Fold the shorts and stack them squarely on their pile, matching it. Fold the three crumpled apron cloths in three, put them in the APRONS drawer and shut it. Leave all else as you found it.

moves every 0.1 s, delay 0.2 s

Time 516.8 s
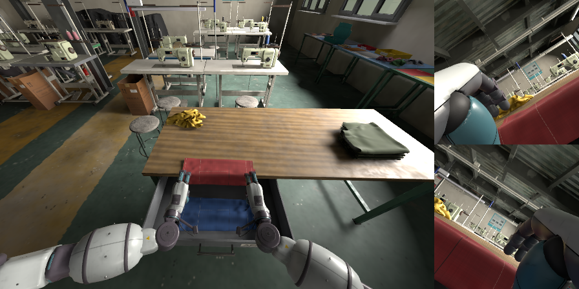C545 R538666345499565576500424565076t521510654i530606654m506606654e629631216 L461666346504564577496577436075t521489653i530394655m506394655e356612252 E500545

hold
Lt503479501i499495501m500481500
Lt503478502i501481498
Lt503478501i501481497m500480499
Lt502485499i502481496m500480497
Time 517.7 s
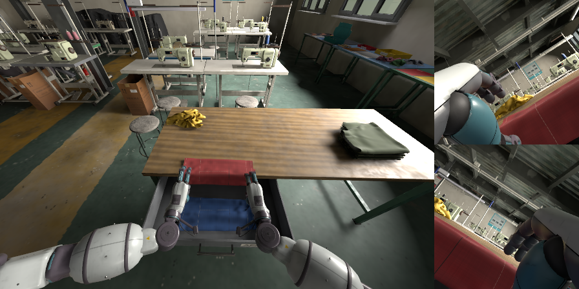C545 R538666345499565576500424565076t521510654i530606654m506606654e629631216 L462666346504564577496577436078t525460654i532364649m506358652e356613252 E500545

Li500495499m500493499
Li500495498m500493498
Li500494497m500495499
Li500495497
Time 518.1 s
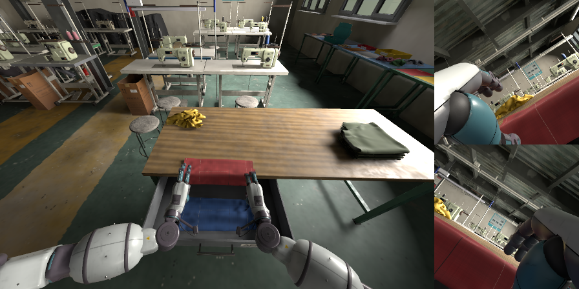C545 R538666345499565576500424565076t521510654i530606654m506606654e629631216 L462666346504564577496577436089t525459654i532353645m506346649e356613252 E500545

Rt501508500i500509500m500511500
Rt503527500i500508500m500519500
Rt503524500i502519497m500519499
Rt502522500i502519496m500520498
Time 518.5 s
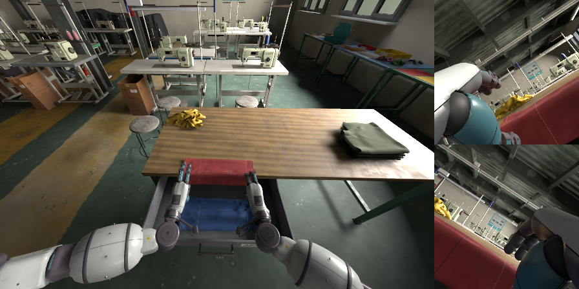C545 R538666345499565576500424565077t522514654i530611654m506612655e629631216 L462666346504564577496577436094t525459654i533347642m506342648e356613252 E500545

Ri502519495m500520496
Ri501516495m500518496
Ri501512496m500514497
Ri500508497m500509498
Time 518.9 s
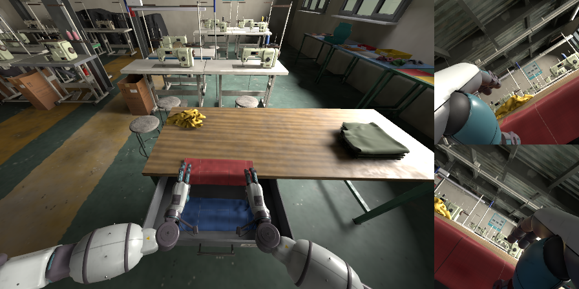C545 R538666345499565576500424565076t525540654i532633650m506639652e629631216 L462666346504564577496577436094t525459654i533347642m506342648e356613252 E500545

Ri500506498m500507499
Ri500505498m500506499
Ri500504498m500506499
Ri500505498m500505499
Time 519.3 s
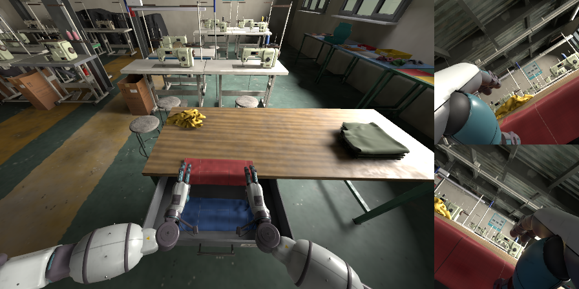C545 R538666345499565576500424565087t524541654i532645646m506652649e629631216 L462666346504564577496577436094t525459654i533347642m506342648e356613252 E500545

hold
R500501501i500503499
R500503501499501499500i500502499 L500503501499500500500
R500507502497501499500 L500507503497500500500
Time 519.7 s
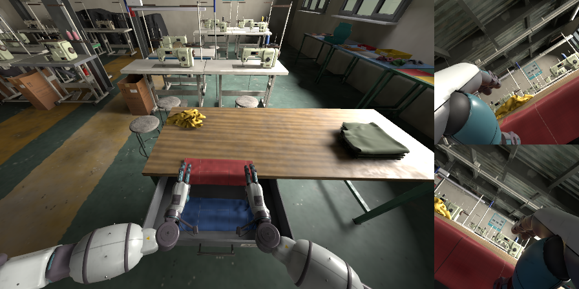C545 R538666345499565576500424565093t525541654i532651643m506658648e629631216 L462666346504564577496577436094t525459654i533347642m506342648e356613252 E500545

R499512503495501500500 L501512505495499500500
R500515505494501500500 L501516506494499500500e504503507
R500517505494501500500 L502518507493499501500e505502508
R501517504494502500500 L501517507493499501500e504502506
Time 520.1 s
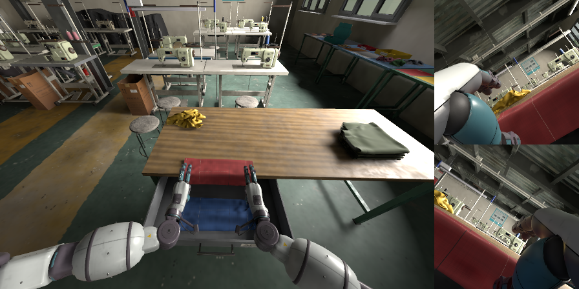C545 R538670346500568573500427568094t525541654i533652642m506658648e628632217 L462670347504568573497574432094t525459654i533347642m506342648e357613252 E500545

R500513503495502500500 L500512505495499500500e504502504
R500510501496501500500 L500510502496500500500
R500503501 L500504502
hold
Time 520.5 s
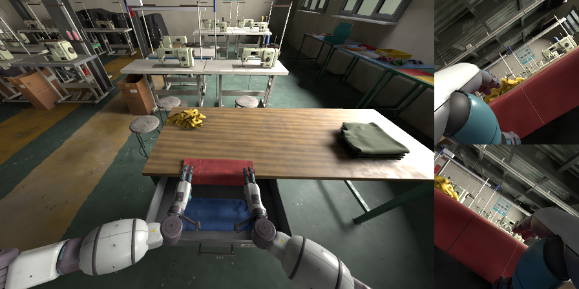C545 R538677347502573568502432573094t525541654i533652642m506658648e626634218 L462677349502574568497568427094t525459654i533347642m506342648e358614255 E500545

L500500500
R500500500
hold
R500501500 L500501500
R500502500
R500502500 L500502500
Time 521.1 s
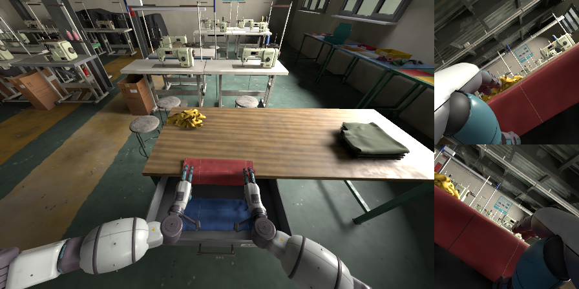C545 R538677347502574567502433574094t525541654i533652642m506658648e626634219 L462677349503574567497567426094t525459654i533347642m506342648e359614255 E500545

R500502500 L500502500
R500502500 L500502500
R500502500
R500502500 L500501500
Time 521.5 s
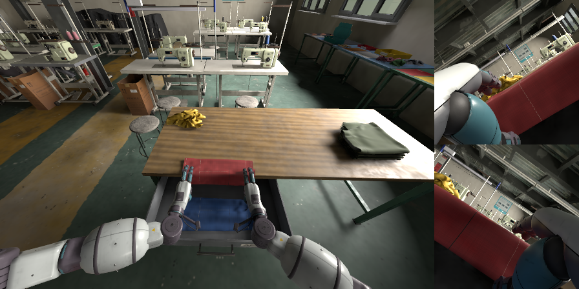C545 R538678347502574567502433574094t525541654i533652642m506658648e625634219 L462678349503574567497567426094t525459654i533347642m506342648e359615255 E500545

R500502500 L500502500
R500502500 L500502500
L500502500
R500502500
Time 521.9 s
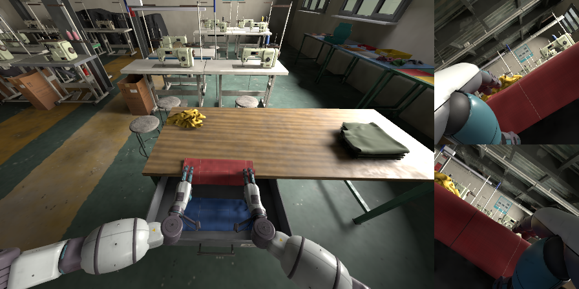C545 R538679347502574567502433574094t525541654i533652642m506658648e625634219 L462679349503574567497567426094t525459654i533347642m506342648e359615255 E500545

L500502500
hold
hold
hold
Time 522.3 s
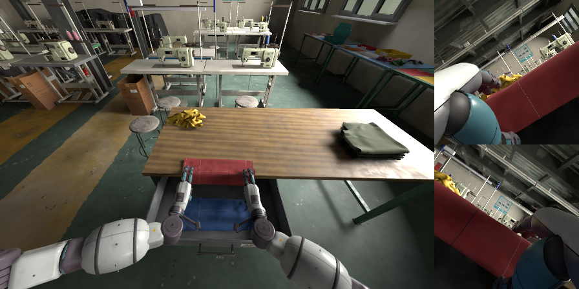C545 R538680347502574567502433574094t525541654i533652642m506658648e625634219 L462680349503574567497567426094t525459654i533347642m506342648e359615255 E500545

R500501500 L500501500
R500504500 L500503500
R500506500 L500505500
R500506500 L500506500
R500505500 L500505500
R500503500 L500503500
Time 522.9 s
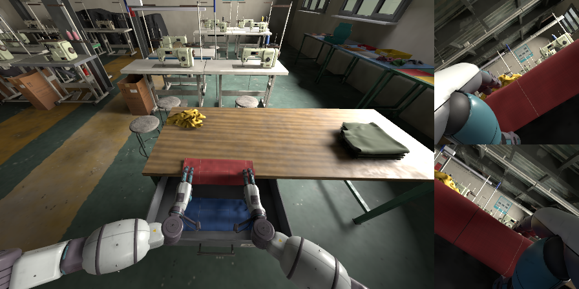C545 R538681347502574567502433574095t525541654i532653642m506660647e624635218 L462681349503574567497567426094t525459654i533347642m506342648e360616255 E500545

L500502500
L500502500
L500502500
L500502501
